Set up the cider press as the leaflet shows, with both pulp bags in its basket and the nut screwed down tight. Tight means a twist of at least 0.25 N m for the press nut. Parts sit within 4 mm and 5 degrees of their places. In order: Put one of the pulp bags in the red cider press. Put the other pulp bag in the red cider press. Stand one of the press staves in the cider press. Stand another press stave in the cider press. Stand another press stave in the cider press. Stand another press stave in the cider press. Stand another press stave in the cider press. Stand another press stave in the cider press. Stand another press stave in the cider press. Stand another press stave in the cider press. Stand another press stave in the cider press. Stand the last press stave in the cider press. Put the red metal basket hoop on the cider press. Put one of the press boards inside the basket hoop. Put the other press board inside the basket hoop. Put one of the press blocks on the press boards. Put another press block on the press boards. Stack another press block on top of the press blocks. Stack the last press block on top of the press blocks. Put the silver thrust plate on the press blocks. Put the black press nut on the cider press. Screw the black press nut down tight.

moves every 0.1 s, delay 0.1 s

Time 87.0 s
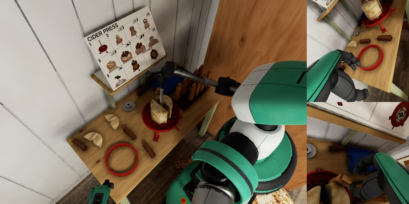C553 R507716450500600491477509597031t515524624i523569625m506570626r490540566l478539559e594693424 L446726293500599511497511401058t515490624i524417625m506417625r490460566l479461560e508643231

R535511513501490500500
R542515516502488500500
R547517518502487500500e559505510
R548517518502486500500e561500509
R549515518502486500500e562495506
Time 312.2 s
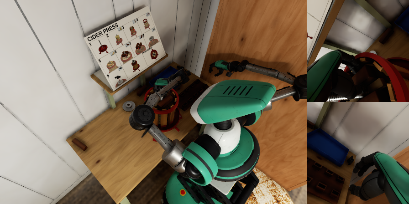C553 R599736495480596521433471569028t515525624i524568625m506568625r490540566l478539559e680676407 L504723436477595479573503431031t515477624i524431626m506431626r490457556l478458551e482671361

Lt500503500i500497500m500497500
Li500497500
Lt500501500m500498500r500502504l500501501
Ll501502505
Lr500502507l500501504
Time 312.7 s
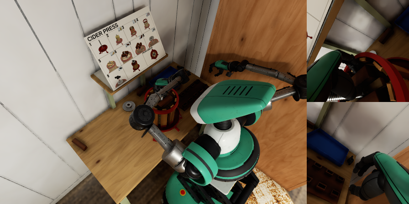C553 R599736495480596521433471569028t515525624i524568625m506568625r490540566l478539559e680676407 L504723436477595479573503431037t514479624i524428626m506427626r490459559l478460553e482671361

L500498500r500500504l500501503
L500495500r500500502l500500502
L500491500r500500502
L500489499r500500502l500500502
L501481499r500500502
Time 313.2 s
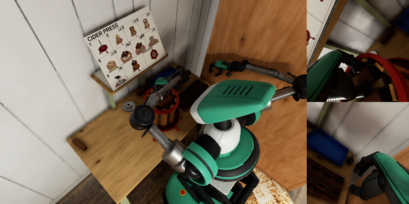C553 R599736495480596521433471569028t515525624i524568625m506568625r490540566l478539559e680676407 L504720436477595479573503431037t514479624i524428626m506427626r490459564l478460557e482670360

L502469499r500500502l500500502
L507457499501501499500e509481495
L514451498502501499500r500501501l501500501e516470492
L521450495503502498500e519467490
L525451492504503497500e519467486
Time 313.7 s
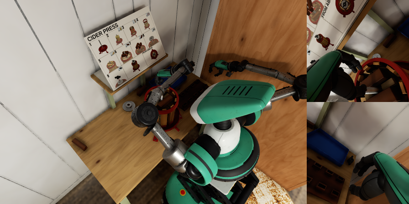C553 R599736495480596521433471569028t515525624i524568625m506568625r490540566l478539559e680676407 L508699436478596482572504431037t514479624i524428626m506427626r490460566l479460559e488659357

L521463484504506496500l500501501e507477480
L512477475505507496500
L498497468505509496500
L483513464505509496500
L472525463503510496500
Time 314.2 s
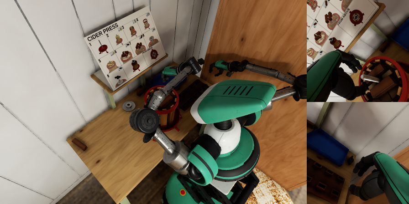C553 R599736495480596520433471569028t515525624i524568625m506568625r490540566l478539559e680676408 L512691424483598493562506422037t514479624i524428626m506427626r490460566l478461560e482655342

L468530464502509496500e463529447
L468532465502510497500e467536446
L467531465502510497500
L467531465502512497500
L467530464501514497500
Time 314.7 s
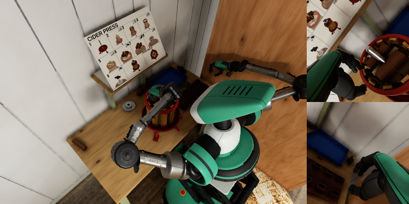C553 R599736495480596520433471569028t515525624i524568625m506568625r490540566l478539559e680676407 L496707406488599501547506412037t514479624i524428626m506427626r490460566l478461560e466674314

L467531465501515497500
L467533466502516496500
L468537471502517496500
L469541476501516496500
L471544482501514497500
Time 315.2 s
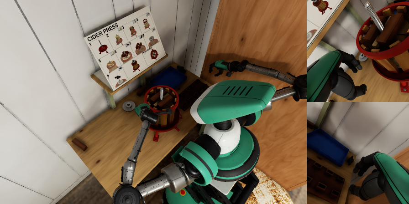C553 R599736494480596521433471569028t515525624i524568625m506568625r490540566l478539559e680676407 L481725390495600506521507402037t514479624i524428626m506427626r490460566l478461560e471695282

L473545487501511498500
L477540492501509498500
L483532495500506499500
L489520497500504500500
L495509499
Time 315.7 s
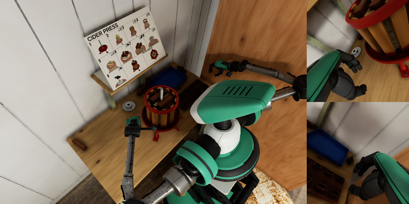C553 R599736495480596521433471569028t515525624i524568625m506568625r490540566l478539559e680676407 L471743386499600508507508401037t514479624i524428626m506427626r490460566l478461560e476700274

L499502499
hold
hold
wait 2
L501499501
hold
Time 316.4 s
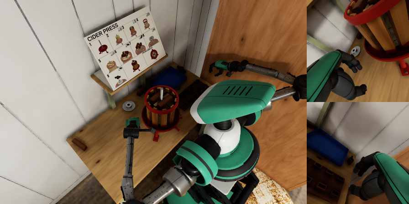C553 R599736495480596521433471569028t515525624i524568625m506568625r490540566l478539559e680676407 L470744386499600508507508401037t514479624i524428626m506427626r490460566l478461560e476700274

hold
hold
B500501500
B500510499
B501523497
B501531496
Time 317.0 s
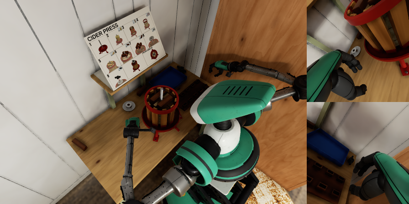C553 R598737493480596520434471569028t515525624i524568625m506568625r490540566l478539559e677676404 L469743384499600507506507400037t514479624i524428626m506427626r490460566l478461560e473700272

B501528497
B500516499
hold
hold
hold
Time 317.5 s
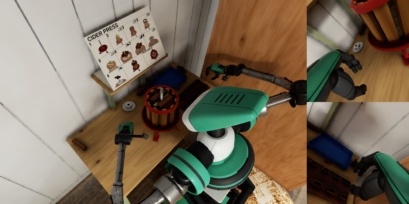C553 R593736487480596521434471569028t515525624i524568625m506568625r490540566l478539559e672676399 L463744379499600508506508400037t514479624i524428626m506427626r490460566l478461560e467700267

hold
hold
hold
hold
hold
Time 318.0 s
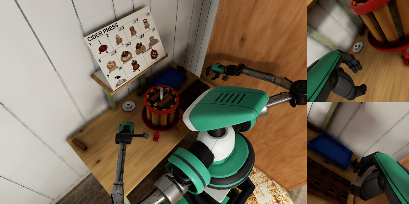C553 R592736486480596521434471569028t515525624i524568625m506568625r490540566l478539559e672676399 L463744379499600508506508400037t514479624i524428626m506427626r490460566l478461560e467700267

hold
hold
R487503500499499499500t500495500i500505500m500505500
R474508502t500491500i500509500m500509500
R459513504498497498500
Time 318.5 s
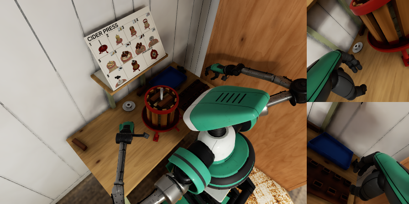C553 R587738487481596520433473569036t515521625i524572625m506573625r490540566l478539559e670673404 L463744379499600508506508400037t514479624i524428626m506427626r490460566l478461560e467700267

R452515506497496498500e488509551
R447516508497496498500
R447517510497496498500
R447518511497496498500
R447518513497497498500
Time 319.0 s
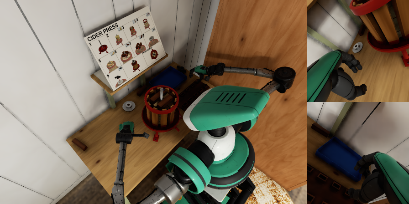C553 R562746490484598512427480565045t515517624i524577625m506577625r490540566l478539559e662685432 L463744379499600508506508400037t514479624i524428626m506427626r490460566l478461560e467700267

R448518515497497498500
R448519516497497498500
R448519516497498498500
R448519516498498498500
R447518514498498498500e447541524
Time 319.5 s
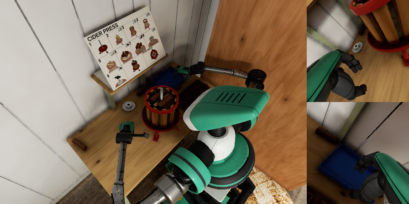C553 R535756498487599505424487563045t515517624i524577625m506577625r490540566l478539559e641711452 L463744379499600508506508400037t514479624i524428626m506427626r490460566l478461560e467700267

R446518510498498497500
R445516505499499497500
R445516501499499497500
R445514495500498497500
R445512490500498497500
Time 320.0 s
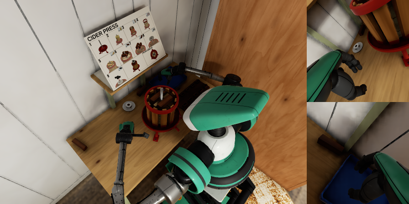C553 R507765500492600501421493561045t515517624i524577625m506577625r490540566l478539559e612725459 L463744379499600508506508400037t514479624i524428626m506427626r490460566l478461560e467700267

R446510485500498497500
R446509483500498497500e446503496
R446510483501497497500e446499492
R447509485501497497500
R453509490
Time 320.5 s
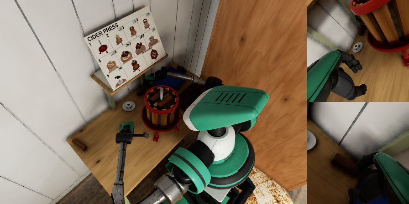C553 R480770491498600500419499558045t515517624i524577625m506577625r490540566l478539559e584727456 L463744379499600508506508400037t514479624i524428626m506427626r490460566l478461560e467700267

R460508495501498498500
R470507502
R479505505
R490503505501499500500
hold
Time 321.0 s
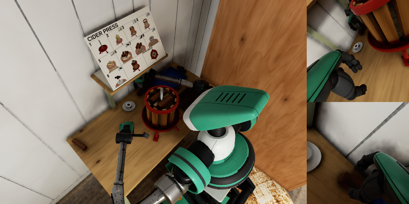C553 R466774491500600500418500557045t515517624i524577625m506577625r490540566l478539559e566725449 L463744379499600508506508400037t514479624i524428626m506427626r490460566l478461560e467700267

hold
hold
hold
hold
R500506500
R500514500499500500500
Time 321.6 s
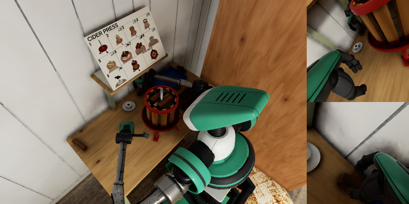C553 R466775491500600500417500556045t515517624i524577625m506577625r490540566l478539559e566725449 L463744379499600508506508400037t514479624i524428626m506427626r490460566l478461560e467700267

R500520499
R499520499
R500518499
R500514500
R501508500
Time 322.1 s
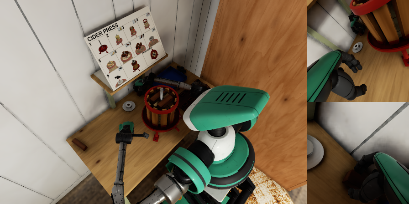C553 R466784491500600499417501556045t515517624i524577625m506577625r490540566l478539559e565728446 L463744379499600508506508400037t514479624i524428626m506427626r490460566l478461560e467700267

R500503500
hold
R500499500
Rt500504500i500498500m500497500
Rt500507500i500496500m500495500
Rm500495500
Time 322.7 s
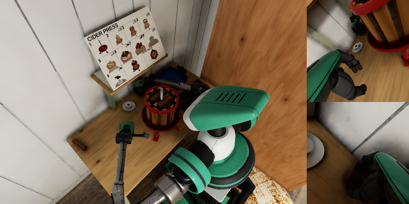C553 R466785491500600500417500556040t515520624i524575625m506575625r490540566l478539559e565728446 L463744379499600508506508400037t514479624i524428626m506427626r490460566l478461560e467700267

Rt500505500i500496500m500495500
Rt500504500i500496500m500495500
Rt500504500i500496500m500495500
Rt500504500i500496500m500495500
Rt500499500i500496501m500500499
Rt500505499i500499500m500498499
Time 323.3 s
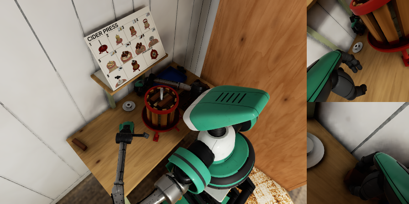C553 R466785491500600500417500556030t515524625i524569625m506569626r490540566l478539559e565728446 L463744379499600508506508400037t514479624i524428626m506427626r490460566l478461560e467700267

Rt501513497i499497499m500495498r500500498l501500499
Rt502520495i499494498m500491498r500500497l501500497
Rt502519494i499492498m500491497
Rt501519495i499491498m499489497r500500497
Rr500500497l500500498
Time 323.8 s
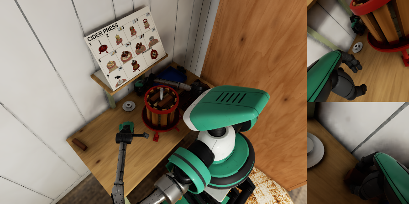C553 R466785491500600500417500556027t515527624i524569625m506569625r490540563l479539556e565728446 L463744379499600508506508400037t514479624i524428626m506427626r490460566l478461560e467700267

Rl500500498
Rr500500497l500501498
hold
R500499500r500501497l500501498
R500492500
R501485500499500501500
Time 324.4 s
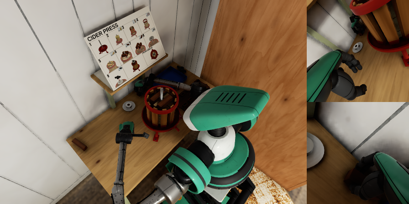C553 R466784491500600500417501556027t515527624i523569625m506568626r490541558l478541553e565728446 L463744379499600508506508400037t514479624i524428626m506427626r490460566l478461560e467700267

R504480498498500502500r500501499l500501498
R507480496497500502500
R511481493494500503500
R517482491491501504500m500490496r499501499e527501514
R526481487488501506500
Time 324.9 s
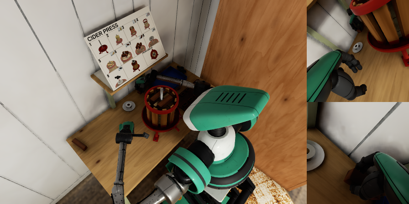C553 R470774488495600492418501557027t515527624i523569625m506568626r490542557l478542551e573728451 L463744379499600508506508400037t514479624i524428626m506427626r490460566l478461560e467700267

R534478483485501508500
R540475480483500508500
R544473478484500507500
R545470478486499504500
R545468480489498502500
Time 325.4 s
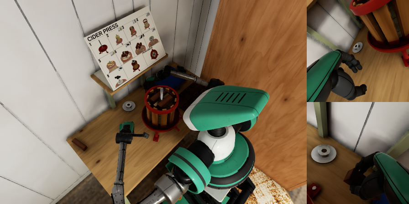C553 R489762478483593468418505557027t515527624i523569625m506568626r490542556l478542551e599731457 L463744379499600508506508400037t514479624i524428626m506427626r490460566l478461560e467700267

R542463483492496500500
R540460485496495497500e532481505
R536456486500494494500
R534454487504493492500
R531452487506492491500
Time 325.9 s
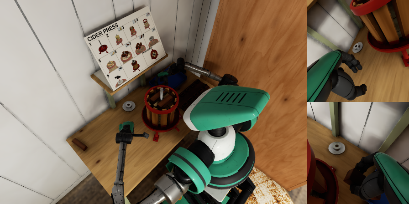C553 R509742470491593464414511550027t515526624i523569625m506568626r490542556l478542551e614722459 L463744379499600508506508400037t514479624i524428626m506427626r490460566l478461560e467700267

R527449486508491490500
R523448484510489490500
R519449482512487490500
R514451478512486491500
R509453475512485492500
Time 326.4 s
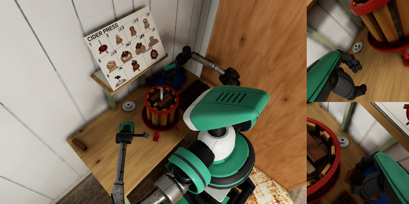C553 R521717462512598482408517536027t515526624i523569625m506568626r490542556l478542551e610711462 L463744379499600508506508400037t514479624i524428626m506427626r490460566l478461560e467700267

R504456471511484494500e478471504
R499459468510484495500e481461502
R494462463509483496500e484457500
R489466459507481498500e480463498
R485472455504480499500e477470496
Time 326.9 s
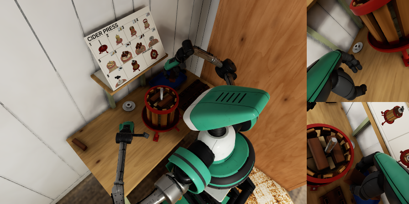C553 R521698446521598505403520511027t515526624i523569625m506568626r490542556l478542551e600694463 L463744379499600508506508400037t514479624i524428626m506427626r490460566l478461560e467700267

R481476455503480500500e474474494
R479480455501481501500e471478492
R478487456500481502500
R478493459498480503500
R479498463497480503500
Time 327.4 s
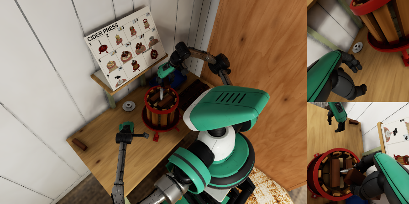C553 R510689424516598514404519477027t515526624i523569625m506568626r490542556l478542551e585685459 L463744379499600508506508400037t514479624i524428626m506427626r490460566l478461560e467700267

R481504468496481503500
R483509473495481503500
R486516480494481504500
R490523487494482504500
R495530496493483504500
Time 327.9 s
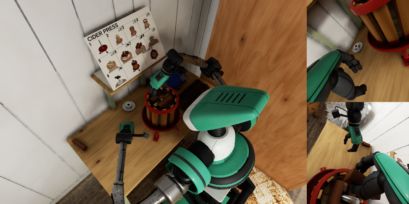C553 R502697410506599509418510443027t515526624i523569625m506568626r490542556l478542551e577692458 L463744379499600508506508400037t514479624i524428626m506427626r490460566l478461560e467700267

R499534504493484504500
R503533510494487504500
R505527511496491503500
R504516507497495502500
hold
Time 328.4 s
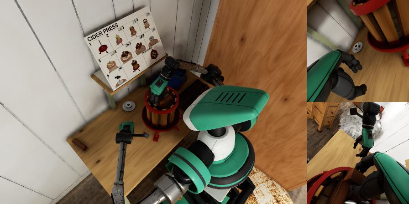C553 R502710414500600501429501429027t515526624i523569625m506568626r490542556l478542551e583706460 L463744379499600508506508400037t514479624i524428626m506427626r490460566l478461560e467700267

R500500500500500500500
hold
R501500501
R506503505500499502500
R511507509501497504500
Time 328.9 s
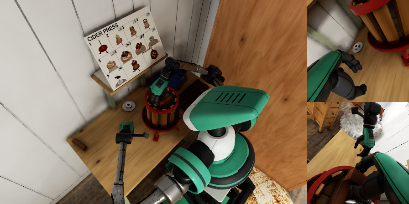C553 R503710415499600501430500429027t515526624i523569625m506568626r490542556l478542551e584707461 L463744379499600508506508400037t514479624i524428626m506427626r490460566l478461560e467700267

R511511508501497504500
R507511504500498502500t500518495r500501499
R503508501
R500503500
hold
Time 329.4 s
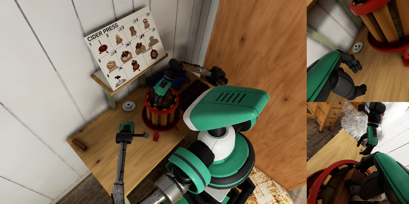C553 R506715417496600501432498427027t514526624i523568625m506568626r490543556l478542551e590710461 L463744379499600508506508400037t514479624i524428626m506427626r490460566l478461560e467700267

hold
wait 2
R501501500
R501503500501501501500
R501505500
R500505500500500500500
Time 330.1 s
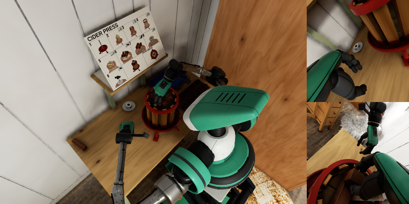C553 R506716417495600502431498427027t514527624i523568625m506568626r490543556l478542551e590711461 L463744379499600508506508400037t514479624i524428626m506427626r490460566l478461560e467700267

R500505500
R500499500500500500500
hold
hold
R500500500
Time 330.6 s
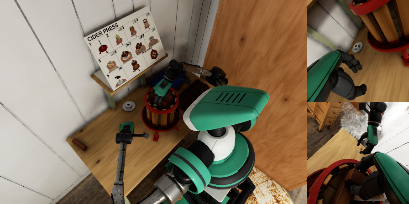C553 R506716417495600502431498427027t514527624i523568625m506568625r490543556l478542551e590711461 L463744379499600508506508400037t514479624i524428626m506427626r490460566l478461560e467700267

hold
hold
Rt501514496i500493498m500492497 L494502500500495499500t501502500i500497499m500498499
Rt500505499i500498499m500497499 L488504500499490499500t501505500i500495499m500496499
R500497500t500499500i500501500m500501500 L482506500499486498500i500496500
R500494500t500499500i500502500 L479506501499483498500t500503500m500497500
